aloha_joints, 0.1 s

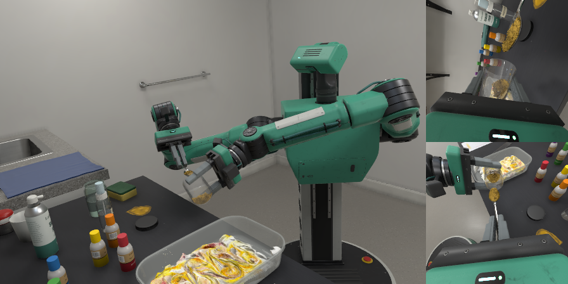R joints -43 66 87 126 -72 81 -8, 382 -493 137, 70 36 -62, 46 -89 0, 7. L joints 117 -20 -103 78 -132 35 -1, 530 -425 120, 54 -75 -38, -30 25 -92, 57. Torso joints 413. Camera 1289 -248 480, -94 -15 -29, -12 99 -10
[2.037, -0.348, -1.800, 1.356, -2.302, 0.618, -0.011, 0.52, -0.759, 1.147, 1.511, 2.206, -1.249, 1.419, -0.147, 0.06, 0.413]

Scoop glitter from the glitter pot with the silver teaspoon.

[1.973, -0.348, -1.761, 1.328, -2.286, 0.601, 0.043, 0.36, -0.759, 1.148, 1.511, 2.206, -1.250, 1.418, -0.147, 0.00, 0.413]
